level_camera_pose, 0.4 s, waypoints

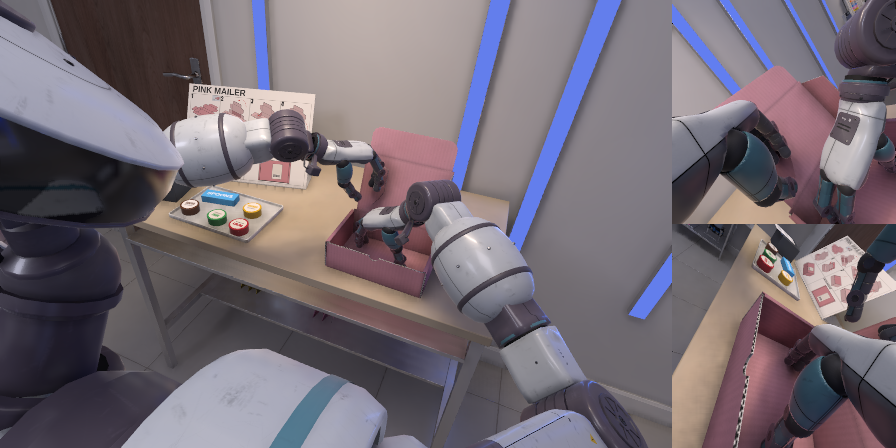R 136 625 761, 10 99 14, -71 -2 70, 111, tips 19 -9 153, 28 122 155, 6 121 155. L 93 484 836, 34 92 18, -83 39 -40, 31, tips 21 -32 154, 30 -83 155, 6 -84 155. Base. Camera 1445, 2 58 82, 100 -4 0
R534656440510599514429498570111t500500500i500500500m500500500 L523621459534592518417539460031t500500500i500500500m500500500 B500500500

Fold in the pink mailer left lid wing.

R534659440509599514428497569096t502505501i502499501m500501500 L519621457537592515414540469032m500498500
